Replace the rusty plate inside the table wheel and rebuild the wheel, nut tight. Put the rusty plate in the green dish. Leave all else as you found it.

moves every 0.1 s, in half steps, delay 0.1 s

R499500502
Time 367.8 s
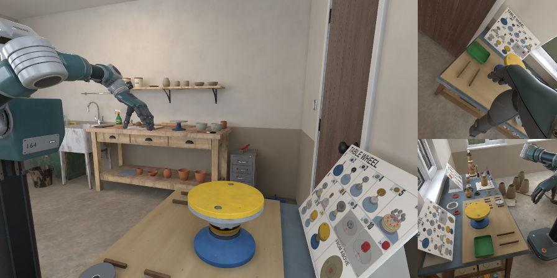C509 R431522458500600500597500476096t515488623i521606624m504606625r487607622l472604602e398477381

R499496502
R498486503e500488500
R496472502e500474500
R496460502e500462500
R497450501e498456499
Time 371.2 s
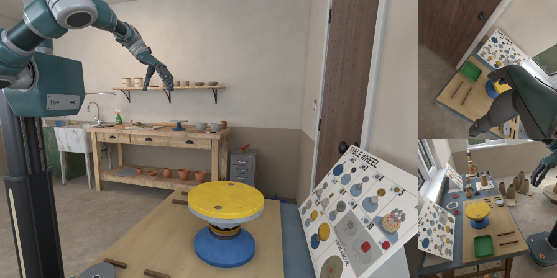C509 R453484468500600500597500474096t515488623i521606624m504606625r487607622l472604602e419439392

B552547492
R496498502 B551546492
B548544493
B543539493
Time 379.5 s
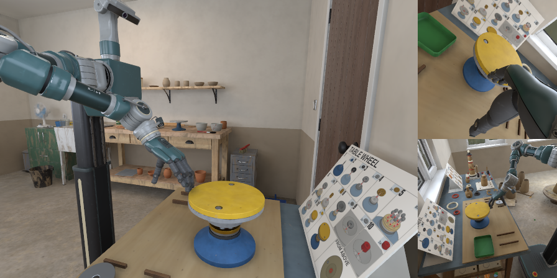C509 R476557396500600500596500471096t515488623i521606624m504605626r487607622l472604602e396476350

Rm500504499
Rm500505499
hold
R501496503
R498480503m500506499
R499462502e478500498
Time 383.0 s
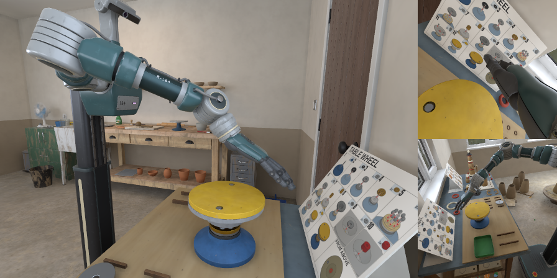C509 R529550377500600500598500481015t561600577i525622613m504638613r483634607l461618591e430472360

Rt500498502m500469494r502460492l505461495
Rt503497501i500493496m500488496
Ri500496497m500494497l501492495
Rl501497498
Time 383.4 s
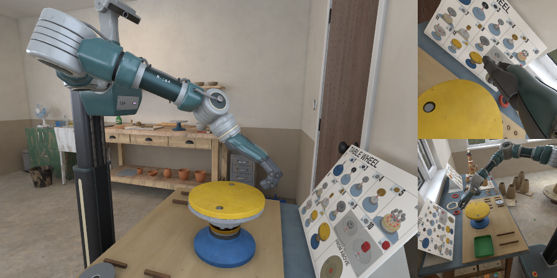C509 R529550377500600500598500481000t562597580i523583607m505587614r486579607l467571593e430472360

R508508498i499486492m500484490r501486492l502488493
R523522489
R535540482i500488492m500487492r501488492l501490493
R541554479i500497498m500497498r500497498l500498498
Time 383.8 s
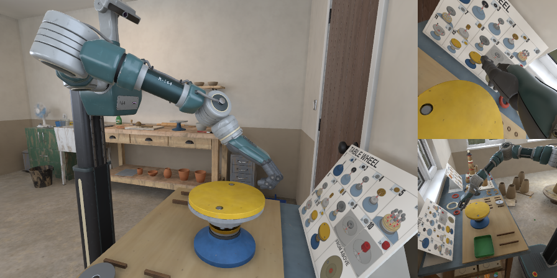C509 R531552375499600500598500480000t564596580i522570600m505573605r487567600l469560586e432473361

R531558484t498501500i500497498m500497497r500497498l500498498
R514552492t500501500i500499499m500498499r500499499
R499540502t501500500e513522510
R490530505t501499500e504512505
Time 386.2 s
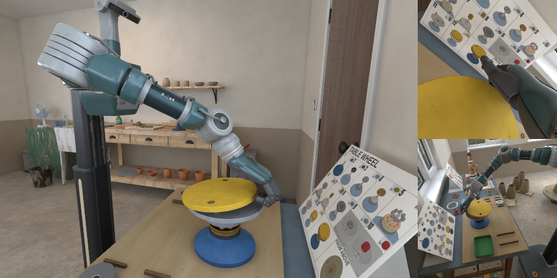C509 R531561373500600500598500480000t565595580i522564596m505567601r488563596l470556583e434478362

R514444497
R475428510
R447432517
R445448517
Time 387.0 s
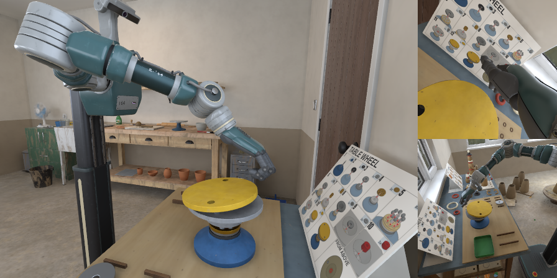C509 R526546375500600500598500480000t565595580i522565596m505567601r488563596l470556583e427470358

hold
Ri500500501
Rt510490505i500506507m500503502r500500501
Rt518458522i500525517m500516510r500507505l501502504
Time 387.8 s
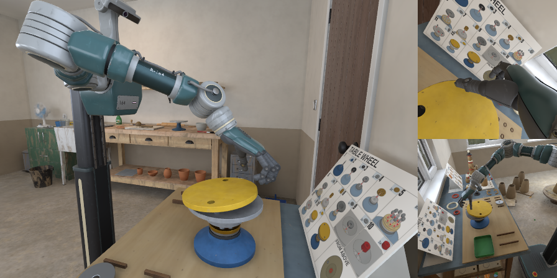C509 R526546375500600500598500481069t571523616i522611614m505602615r488590613l471575600e427469358

Rm500511495r500517493l500524486
Rt489490492m500504498r500507496l500509491
Rt498496497l500503496
Rt500499498
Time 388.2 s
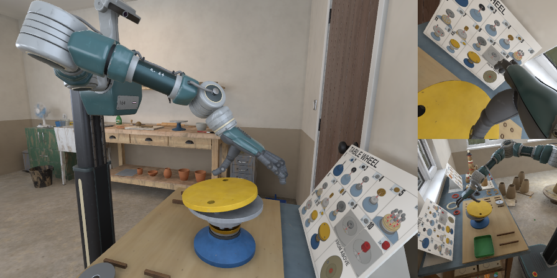C509 R526546375500600500598500481096t517465608i521629607m504630608r487628606l470622587e427469358

Rt501503504i502493507r499493508l496494506
Rt499516513r499486510l500487513
Rt498519514i501482510r499479510l500488511
Ri501479509r498478508l501483512
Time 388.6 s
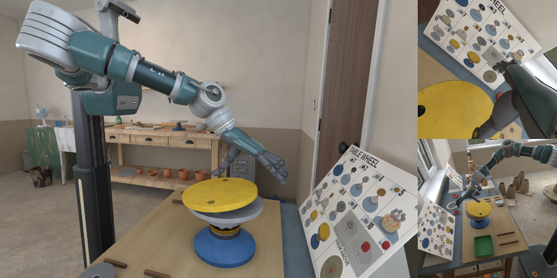C509 R526546375500600500598500481096t517468612i522625612m504630608r487624611l468616594e427470358

Ri503483508r495479506l497481511
Ri503477505r497477503l495479509
Ri502477503r500477501l497478507
Ri500477501r502478499l501479504
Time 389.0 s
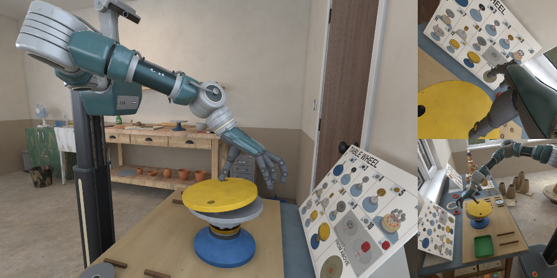C509 R526546375500600500598500481096t515483621i525601623m504630608r482596620l466593608e427470358

Ri499478498r503479497l505480502
Ri498478496r503479495l507481500
Ri497479494r503480493l508481497
Ri497480492r503482491l507482496
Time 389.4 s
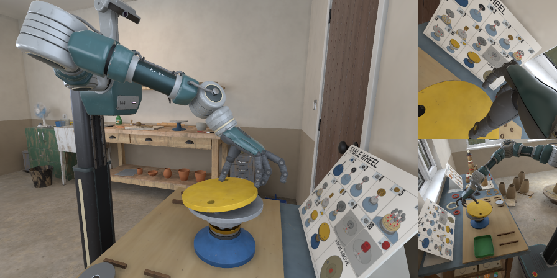C509 R526546375500600500598500481096t515483621i524570622m504630608r486567617l470567612e427469358

Ri497481490r502483489l507482494
Ri498482489r502484488l507483492
R495498504500492500500i498484487r502486487l506485491
R492498505498484499500i498486486r502488486l504490492
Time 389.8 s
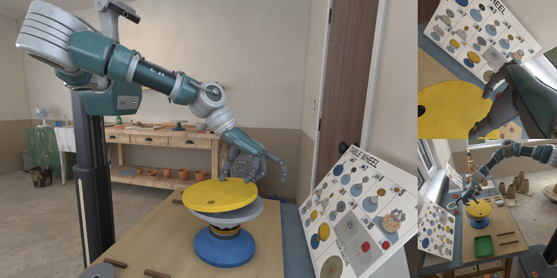C509 R526546375500600500598500481089t515483621i521545610m504630608r489544604l479543606e427469358

R487498506497474501500i498490487r501489485l503494494
R483498508497466501500i499494489r501491484l503496494
R480498509497462501500i500497491r501493484l503497494
R480498509496462500500i500499493r501496487l503498495
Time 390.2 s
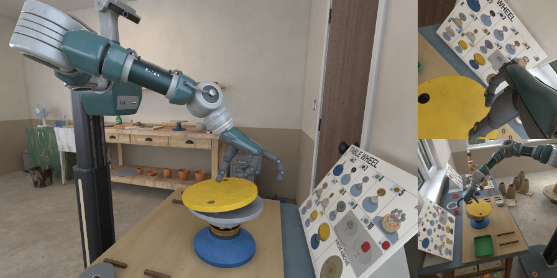C509 R524546376500600498600500497082t515483621i518530594m504630608r491530586l482531596e424470357

R480498509496460500500i500500493r500500490l502499495
R480498509497460501500i500501494r500502492l502499495
R480498509496460502500i500502494r500503494l502499495
R480498509494460501500i500502494r499503494l502499494
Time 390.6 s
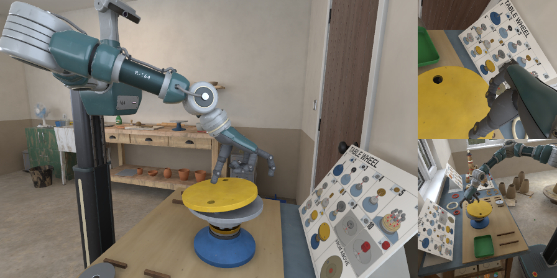C509 R521545377501600495597500524082t515483621i519530584m504630608r491528571l482528589e421471356

R480498509496458500500i500502494r499504494l502500494
R480500509497458501500i501502494r499504495l502500494e494514499
R480498509497460501500i501503494r499504495l502500494e498510499
R480498509494460501500i501503495r499505496l502500494
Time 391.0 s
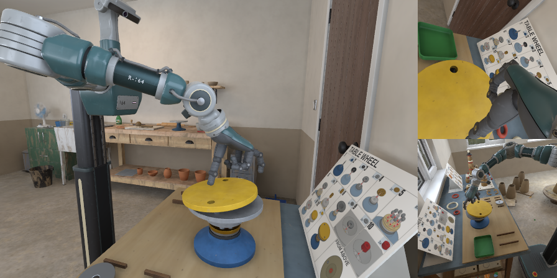C509 R517545378502600492586502551083t515483621i519532576m504630608r491533563l483527581e419474355

R480498509494460501500i500503495r499504497l502500494
R480498509496460500500i500503495l501501494
R480498509497460501500i500504495l501501494
R480498509497460501500i501504496l501501494
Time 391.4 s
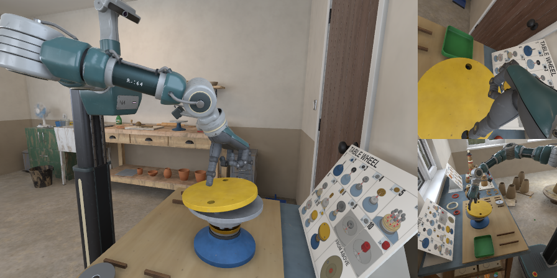C509 R513545379504599490569504572085t515483621i520536569m504630608r490538559l483527574e418476355

R480498509496460502500i501504496l501502494
R481498507494460501500l501502494
R481498507496460500500l500502495e514500504
R481500507496462500500l500502495
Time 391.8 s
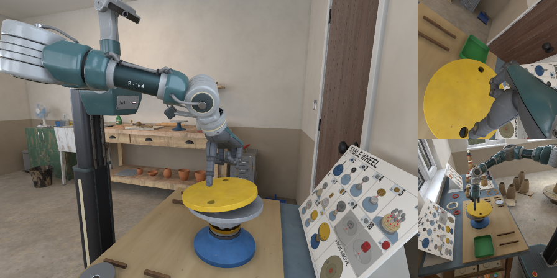C509 R510545380507599488546507588088t515483621i521541564m504630608r490538559l482529567e419478355

R484498507497470501500l500503495
R489498507497476501500l500503495
R492498505499486502500l500503495
Rl500503496
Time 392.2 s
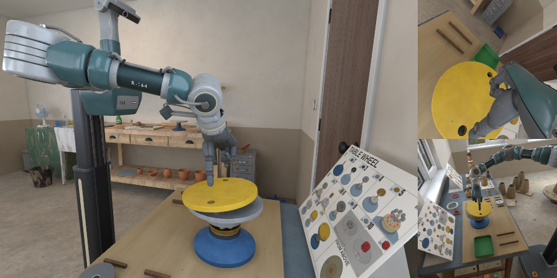C509 R507545381510599488525509596088t515483621i521542564m504630608r490538559l481532561e421478356

Rl500504496
Rl499504496
hold
R499506502
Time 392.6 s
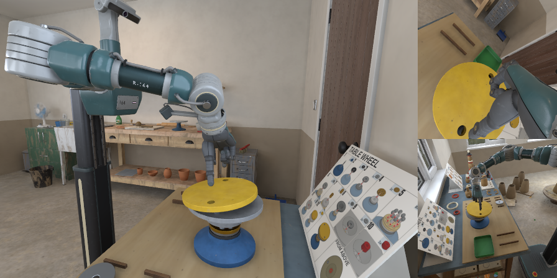C509 R507545381509599488523510597088t515483621i521542564m504630608r490538559l479536555e421478356

R499528502501502498500
R501546503
R502550501501502498500
R502542501499502497500
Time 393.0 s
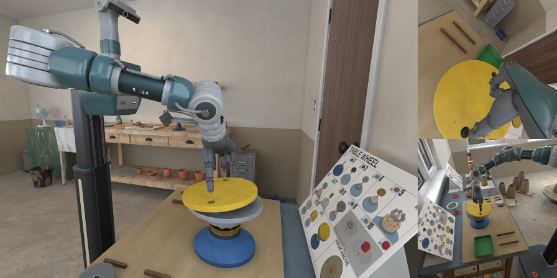C509 R507550381510599489524509597088t515483621i521542564m504630608r490538559l478538554e422480356

R501532503
R501520503
Rt501501500
Rt501502501
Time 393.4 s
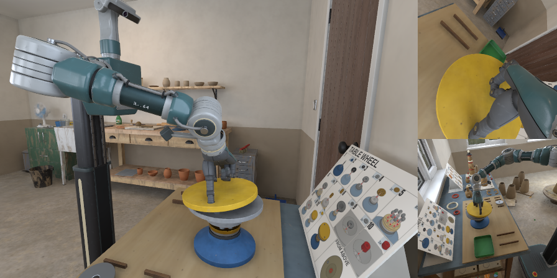C509 R508557380511599488525509596089t515482621i521542564m504630608r490538559l478538554e423484357

R500498504t501505501
Rt500504501
hold
Rt499504501
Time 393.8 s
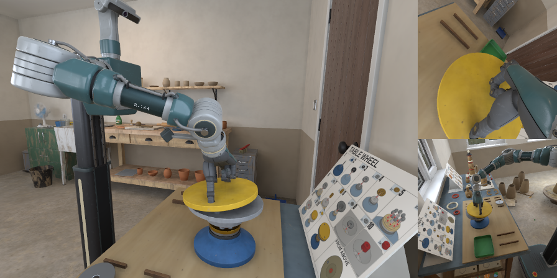C509 R508558380511599488525509597086t516485622i521542564m504630608r490538559l478538554e423484357

Rt499516504
Rt497528504
Rt495531503
Rt493532501
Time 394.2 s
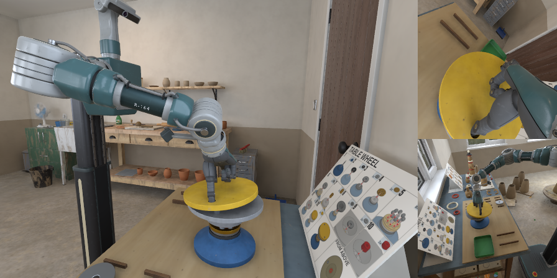C509 R508558380511599488525509596081t515492624i521542564m504634606r490538559l478538554e423484357

Rt494532499
Rt497531498
Rt501530498
hold
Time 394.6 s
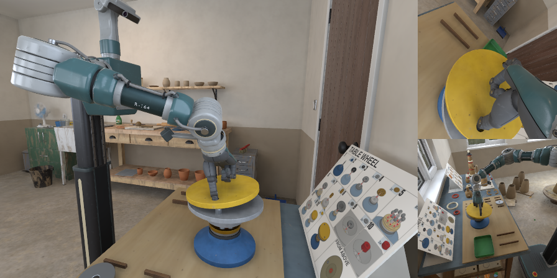C509 R508558380510599488525510596073t509504625i521542564m504643601r490538559l478538554e423484357

hold
R498500503
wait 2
R498490503503500502500
R499482502504500505500e508492503
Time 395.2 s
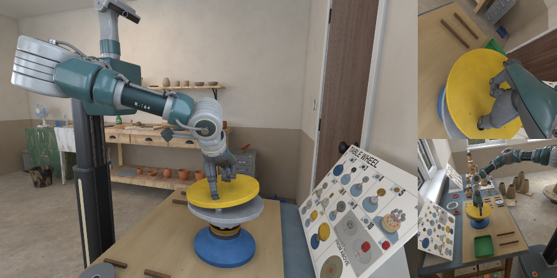C509 R508558380510599487525510596072t509506625i521542564m504644599r490538559l478538554e423484357

R502474501506500509500e517488506
R502472501506500513500
R501472503506500513500
R501476503504500512500
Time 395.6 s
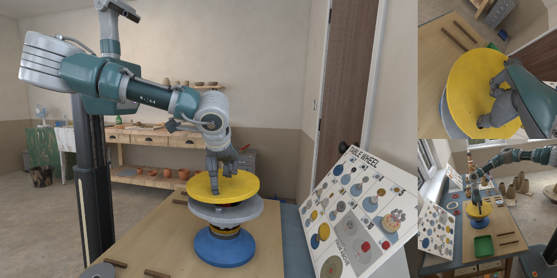C509 R508553380503600491524508597071t510507625i521542564m504645598r490538559l478538554e426481358

R499484502
hold
R498496503
hold
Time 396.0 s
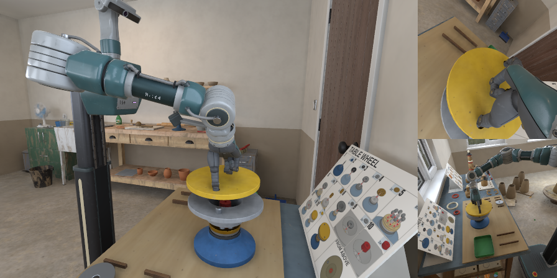C509 R508551380499600493523508597071t510507625i521542564m504645598r490538559l478538554e428481359

hold
R493498519500508500500
R487498537500516500500
R477498556499524502500
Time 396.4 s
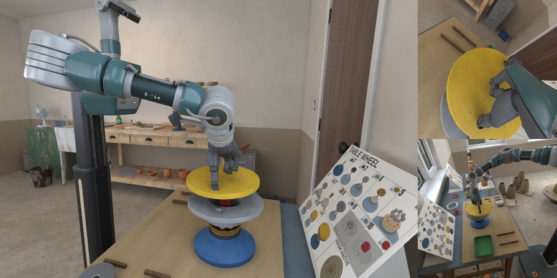C509 R507551382498600492527508596071t510507625i521542564m503645598r490538559l478538554e427481359

R472496568497530501500
R469496580497536501500
R468496586499540502500e476478490
R467496588499542502500e485474493
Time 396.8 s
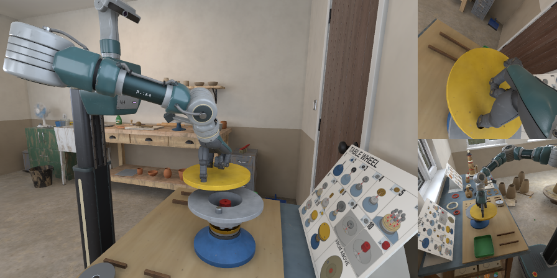C509 R502551396495600491547510588071t510507625i521542564m503645598r490538559l478538554e421478356

R467498588499540502500e492472497
R467498588500540500500
R467496588499540502500
R466496589499542502500
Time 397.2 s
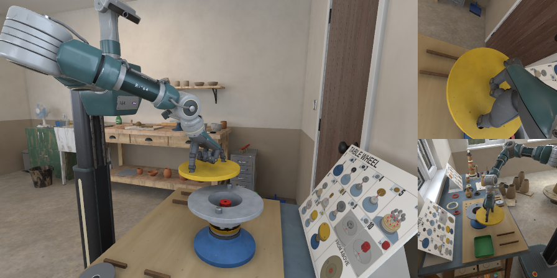C509 R495551413492599492569511571071t510508625i521542564m503645598r490538559l478538554e420473355

R466498589499542502500
R466498589499542502500
R468498586499542502500
R470502583500540500500
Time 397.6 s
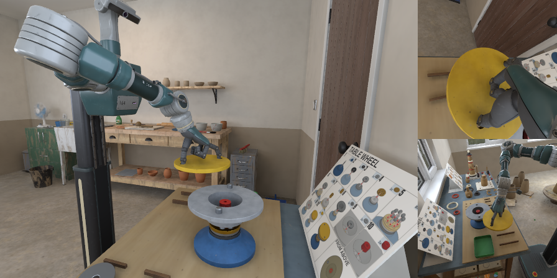C509 R488551431488599494586513549071t510508625i521542564m503645598r490538559l478538554e426472358

R471510576500540500500
R478522566500540500500
R482534555500540500500e556542539
R487550544500538500500
